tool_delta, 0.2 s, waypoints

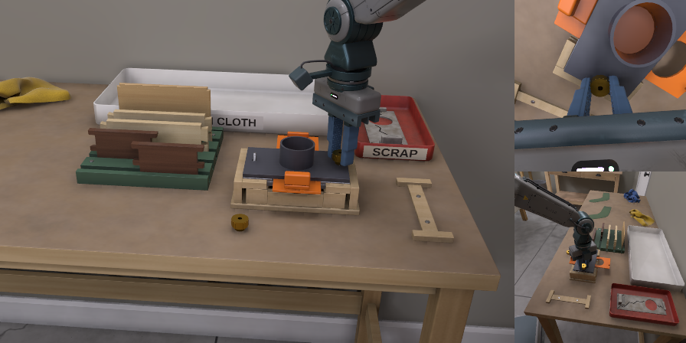R 147 418 853, 1 100 0, -53 0 85, 23. Camera 496, 1 47 88, 100 -2 0

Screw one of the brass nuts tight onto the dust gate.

R500501500500500559490
